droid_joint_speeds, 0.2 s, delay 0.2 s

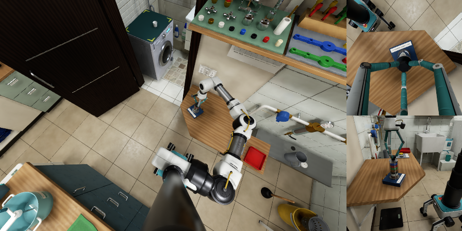R joints 82 10 -92 63 -97 83 -139, 586 65 971, 0 0 -100, 98 22 0, 31, tips 0 -22 195, 18 11 197, -20 10 198. Torso joints 478. Base. Camera 29 22 1977, 31 18 -93, 48 -88 0

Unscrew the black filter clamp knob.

[-0.04, -0.01, 0.06, -0.03, -0.03, 0.03, 1.97, 0.84, 0.000, 0.000, 0.000, 0.000, 0.000, 0.000, 0.000, -0.006, -0.002, 0.000, 0.000, 0.000, 0.00]
